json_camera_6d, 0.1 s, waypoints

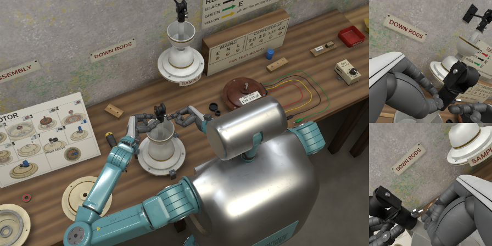R -52 -14 1562, -97 21 11, -7 -69 72, 0, tips 21 44 80, 17 50 125, 6 44 75. L -108 -12 1541, 81 -24 53, 51 73 -46, 0, tips 15 -35 124, 16 -55 125, 7 -45 63. Base. Camera 2452, 1 -53 -84
{"right": {"position": [-0.052, -0.014, 1.562], "rotation": [-0.228, -0.692, -0.685, -0.068, -0.690, 0.720], "gripper": 0.000, "thumb": [0.021, 0.044, 0.080], "index": [0.017, 0.050, 0.125], "middle": [0.006, 0.044, 0.075]}, "left": {"position": [-0.108, -0.012, 1.541], "rotation": [0.270, -0.643, -0.716, 0.514, 0.726, -0.458], "gripper": 0.000, "thumb": [0.015, -0.035, 0.124], "index": [0.016, -0.055, 0.125], "middle": [0.007, -0.045, 0.063]}, "base": [0.000, 0.000, 0.000]}

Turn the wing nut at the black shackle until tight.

{"right": {"position": [-0.049, -0.022, 1.542], "rotation": [-0.230, -0.689, -0.688, -0.075, -0.692, 0.718], "gripper": 0.000, "thumb": [0.021, 0.044, 0.081], "index": [0.017, 0.048, 0.125], "middle": [0.006, 0.043, 0.075]}, "left": {"position": [-0.106, -0.013, 1.542], "rotation": [0.280, -0.646, -0.710, 0.514, 0.726, -0.458], "gripper": 0.000, "thumb": [0.018, -0.048, 0.120], "index": [0.018, -0.043, 0.120], "middle": [0.007, -0.045, 0.063]}, "base": [0.000, 0.000, 0.000]}
